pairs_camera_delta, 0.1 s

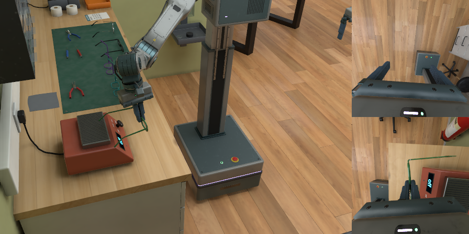R -126 3 1330, 14 83 54, -89 35 -31, 4. L 778 -365 1652, -1 79 62, -95 18 -25, 110. Camera 1004, 1 -79 -62

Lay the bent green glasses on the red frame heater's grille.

R: position x=-73 y=-11 z=-1 rotation rx=+0.9 ry=+5.9 rz=+2.2 grip=-4 | L: position x=-1 y=+0 z=+0 rotation rx=-0.1 ry=+0.0 rz=+0.0
